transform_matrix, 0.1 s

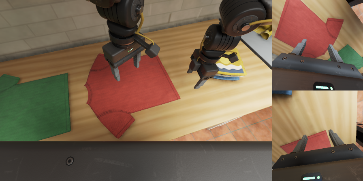R 440 -252 117, 0 0 -100, -99 -15 0, 73. L 390 30 235, 0 0 -100, -67 74 0, 74. Base. Head 0 60. Camera 117 0 576, 50 0 -87, 0 -100 0
right matrix: 0.147 -0.989 0.000 0.440 -0.989 -0.147 -0.004 -0.252 0.004 0.001 -1.000 0.117; gripper: 0.073
left matrix: -0.743 -0.670 0.003 0.390 -0.670 0.743 0.002 0.030 -0.004 -0.001 -1.000 0.235; gripper: 0.074
base: 0.000 0.000 0.000
head: 0.000 1.052

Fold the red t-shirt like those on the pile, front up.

right matrix: 0.158 -0.987 0.000 0.436 -0.987 -0.158 -0.004 -0.244 0.004 0.001 -1.000 0.109; gripper: 0.068
left matrix: -0.636 -0.772 0.003 0.376 -0.772 0.636 0.002 0.036 -0.004 -0.001 -1.000 0.214; gripper: 0.069
head: -0.003 1.051
